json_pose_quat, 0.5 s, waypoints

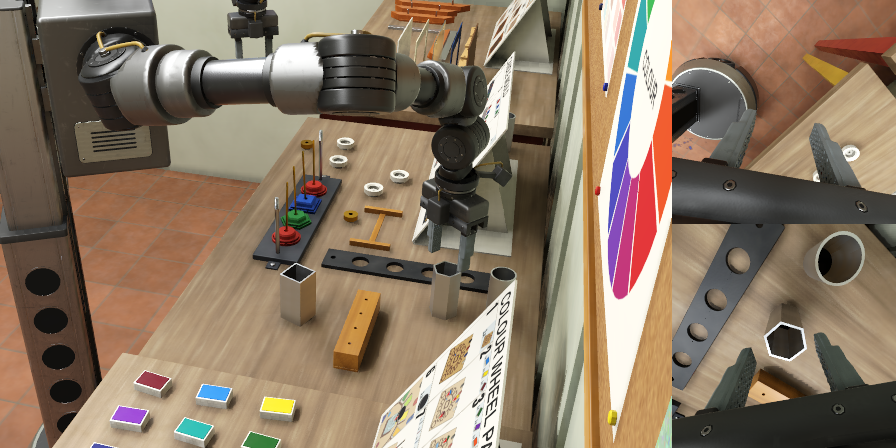R 558 -397 118, 0 0 -100, 34 -94 0, 60. L 380 389 182, 1 0 -100, 100 0 1, 56. Base. Camera 64 -1429 860, 24 82 -52, 96 -27 2
{"right": {"position": [0.558, -0.397, 0.118], "rotation": [0.002, 0.985, 0.175, 0.000], "gripper": 0.060}, "left": {"position": [0.380, 0.389, 0.182], "rotation": [0.003, 0.706, 0.709, 0.001], "gripper": 0.056}, "base": [0.000, 0.000, 0.000]}

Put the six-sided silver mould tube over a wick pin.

{"right": {"position": [0.558, -0.398, 0.068], "rotation": [0.001, 0.986, 0.169, 0.000]}}
